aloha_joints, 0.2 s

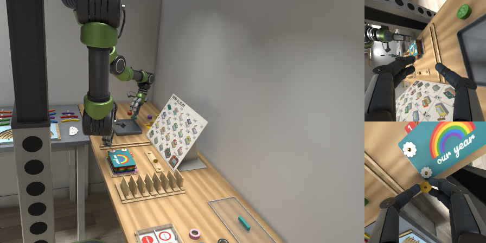R joints -75 -1 85 -14 -46 -159, 213 199 893, 0 0 -100, -50 -87 0, 14, tips 0 -17 145, 12 15 147, -12 13 146. L joints 39 29 45 2 -94 -163, 400 434 950, -52 -69 -50, 24 45 -86, 40, tips 0 29 146, 12 -28 147, -12 -28 147. Torso joints 822. Base. Camera -83 -1160 1629, 41 82 -39, 91 -40 12
[0.674, 0.509, 0.783, 0.032, -1.638, -2.844, 0.32, 0.000, 0.029, 0.146, 0.012, -0.028, 0.147, -0.012, -0.028, 0.147, -1.311, -0.011, 1.481, -0.237, -0.803, -2.778, 0.11, 0.000, -0.017, 0.145, 0.012, 0.015, 0.147, -0.012, 0.013, 0.146, 0.822, 0.000, 0.000, 0.000]

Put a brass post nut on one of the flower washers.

[0.674, 0.509, 0.782, 0.032, -1.638, -2.843, 0.32, 0.000, 0.029, 0.146, 0.012, -0.027, 0.147, -0.012, -0.027, 0.146, -1.280, -0.025, 1.486, -0.215, -0.789, -2.811, 0.00, 0.000, -0.008, 0.141, 0.012, 0.005, 0.143, -0.012, 0.006, 0.143, 0.822, 0.000, 0.000, 0.000]
